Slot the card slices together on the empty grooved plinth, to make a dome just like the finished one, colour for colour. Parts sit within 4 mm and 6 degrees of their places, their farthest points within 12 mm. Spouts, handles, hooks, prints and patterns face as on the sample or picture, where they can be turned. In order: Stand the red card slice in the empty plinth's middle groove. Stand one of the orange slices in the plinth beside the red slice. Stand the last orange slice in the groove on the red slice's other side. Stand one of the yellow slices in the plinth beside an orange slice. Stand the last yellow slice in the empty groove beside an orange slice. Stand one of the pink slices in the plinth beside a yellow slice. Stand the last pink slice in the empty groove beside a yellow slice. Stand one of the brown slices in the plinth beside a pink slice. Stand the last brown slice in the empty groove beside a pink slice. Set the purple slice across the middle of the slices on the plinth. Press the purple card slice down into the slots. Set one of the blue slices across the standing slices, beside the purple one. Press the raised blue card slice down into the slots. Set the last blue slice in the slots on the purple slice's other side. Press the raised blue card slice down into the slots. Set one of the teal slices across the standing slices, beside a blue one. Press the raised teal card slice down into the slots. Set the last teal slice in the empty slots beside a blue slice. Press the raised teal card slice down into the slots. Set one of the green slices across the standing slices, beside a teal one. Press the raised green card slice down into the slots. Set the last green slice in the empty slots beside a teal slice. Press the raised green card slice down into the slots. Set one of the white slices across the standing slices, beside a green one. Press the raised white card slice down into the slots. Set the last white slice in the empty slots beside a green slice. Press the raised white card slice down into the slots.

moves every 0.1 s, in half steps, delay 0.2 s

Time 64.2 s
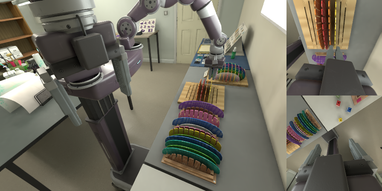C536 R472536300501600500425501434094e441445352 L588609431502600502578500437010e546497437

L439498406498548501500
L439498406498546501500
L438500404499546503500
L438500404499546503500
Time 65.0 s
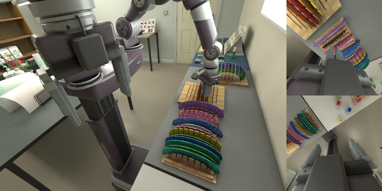C536 R472536300501600500425501434094e441445352 L565609394502600501525501403010e533492411

L439498406499546503500
L439500406497548502500
L440502408497546502500
L441508412498544501500
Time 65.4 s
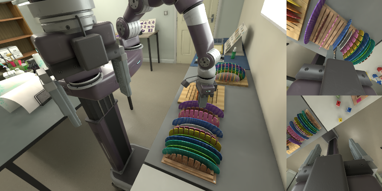C536 R472536300501600500425501434094e441445352 L553609374501600501492501400010e524493399

L451520427498538501500
L461536442498530501500
L477548465498518501500
L488554486498508501500
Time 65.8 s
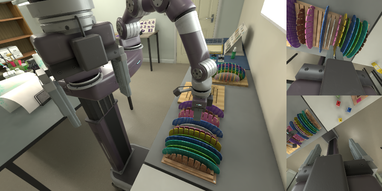C536 R472536300501600501425501434094e441445352 L541611356501600500462501407010e516497388

L496554498
L498552501
L499546503
L499536503
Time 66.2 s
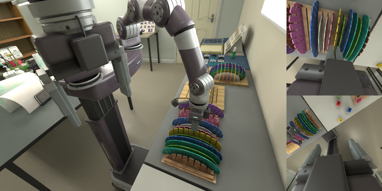C536 R472536300501600501425501434094e441445352 L538622351500600501455500411010e515508384

L499520503
L498506501
hold
hold
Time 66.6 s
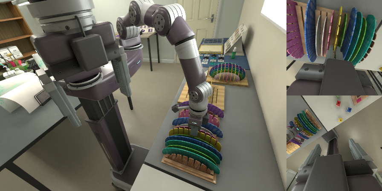C536 R472536300501600501425501434094e441445352 L539630351500600500455500411010e516515383

hold
L499498503
L501498504
hold
L501498504
hold
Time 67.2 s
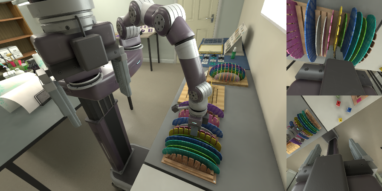C536 R472536300501600501425501434094e441445352 L538630351500600500455500411010e516515383

hold
hold
L498498504500500500490
hold
hold
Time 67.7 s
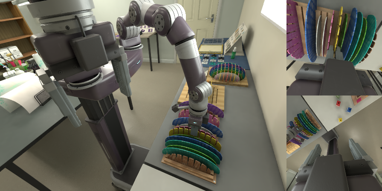C536 R472536300501600501425501434094e441445352 L539630351500600500455500411010e516515383

hold
L498488501
L498472501
L499446503
L499418503
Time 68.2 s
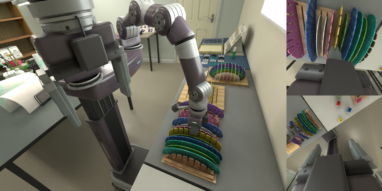C536 R472536300501600501425501434094e441445352 L538629352500600500455500411002e516514383

L499398503
L499388503
L506402523501490502500
L517428558501476502500
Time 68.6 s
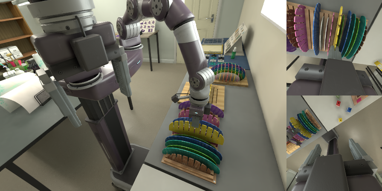C536 R472536300501600501425501434094e441445352 L539614351501600499455500411002e515501386

L529458586500464500500
L534482600502458499500
Re500502500 L535496606502454499500e534472547
Re501494497 L535500609502454499500e521484527
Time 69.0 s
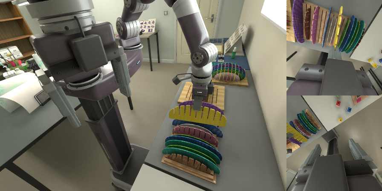C536 R472537300501600501425501434094e441445352 L541599359500600499465499406002e515486395

L535500609502454499500
L535498609500454500500
L536500611500452500500
L536498608502454499500
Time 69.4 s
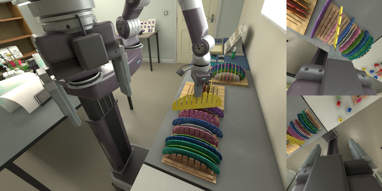C536 R472536300501600501425501434094e441444351 L550598383501600500500500400002e522481405

L535498609502454499500
L535500609502454499500
L536500608502454499500
L536500608503454498500
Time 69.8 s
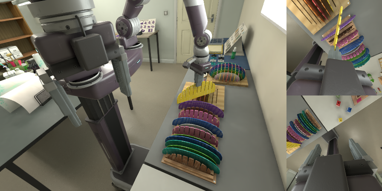C536 R472536300501600501425501434094e441444351 L557598405501600500533499406002e528479419

L535498609503452498500
L534498607502452499500
L536504608502454499500
L535514606502456499500
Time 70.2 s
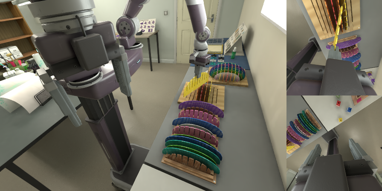C536 R472536300501600501425501434094e441444351 L564598424501600501559500419002e534479433

L530532595502460499500
L525558577502466499500
L516584552502476499500
L507600524
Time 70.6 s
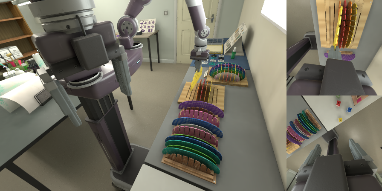C536 R472536300501600501425501434094e441444351 L572602448501600501584500445002e538483447

L500590507
L498566501
L496540501
hold
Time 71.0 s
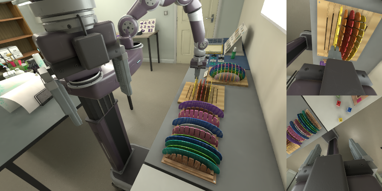C536 R472536300501600500425501434094e441445351 L574618455500600502589501455002e545499451

hold
hold
hold
hold
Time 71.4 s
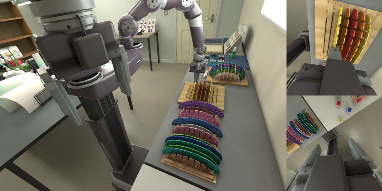C536 R472536300501600500425501434094e441444351 L574625455501600502589500454002e546504452

hold
L498498497
hold
hold
hold
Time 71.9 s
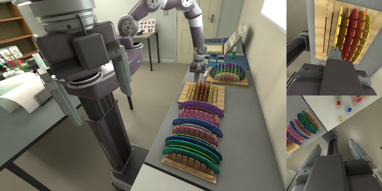C536 R472536300501600500425501434094e441444351 L574625455501600502589500454002e546504451

L498508501
L497516499
L496514498
L496508498
L496506498
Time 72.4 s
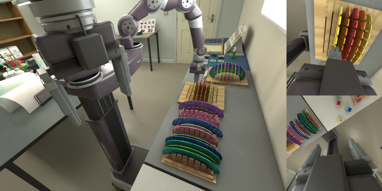C536 R472536300501600500425501434094e441444351 L574627455501600502589500454002e547506451

L497506499
L498510501
L499512503
L499512503
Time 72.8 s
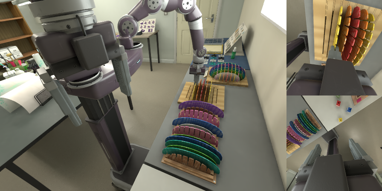C536 R472536300501600500425501434094e441444351 L574629454501600502589500454002e547507451

L498510501
L498508501
hold
hold
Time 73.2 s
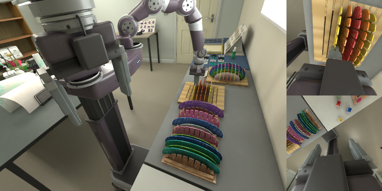C536 R472536300501600500425501434094e441444351 L574631455500600501589500454002e548509452

hold
L497508499502500499510
L497508499502500499508
L500500500
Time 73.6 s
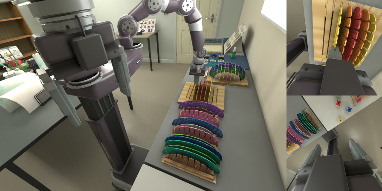C536 R472536300501600500425501434094e441444351 L574631455501600501589500454002e548509452

L498480501
L497458502
L497428499
L496410491500506500500
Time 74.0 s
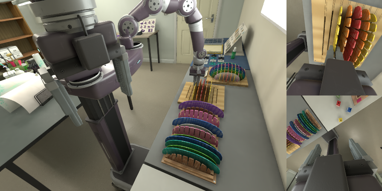C536 R473536300500600500425501434094e441445351 L574631454501600502589500454010e547509451

L488422460500526500500
L478450428498546501500
L475476409499558503500
L472492401499562503500
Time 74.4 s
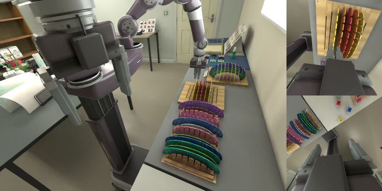C536 R472536300501600500425501434094e441444351 L573615451502600502585499448010e543495449

L471498399499564503500
L469500400498564501500
L470500402498564501500
L469500400498564501500
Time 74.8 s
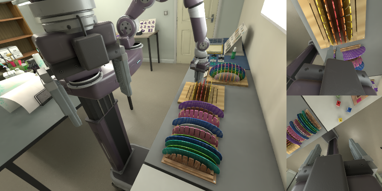C536 R472536300500600500425501434094e441445351 L568612431501600502555501417010e540491435

L471498399498566501500
L471498399498566501500
L471500399498564501500
L470502402498562501500
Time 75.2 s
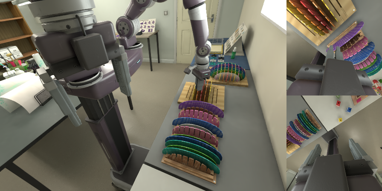C536 R472536300501600500425501434094e441444351 L563612414501600501519501402010e536491421

L473512410498558501500
L478524424498550501500
L485540452498532501500
L494550480498514501500
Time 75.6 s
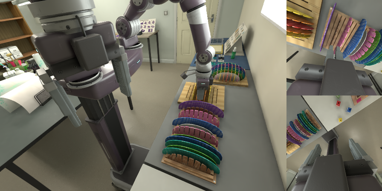C536 R472536300501600500425501434094e441444351 L557613393501600501473501404010e531493407

L497554495
L498552501497502499500
L499546503
L498536501
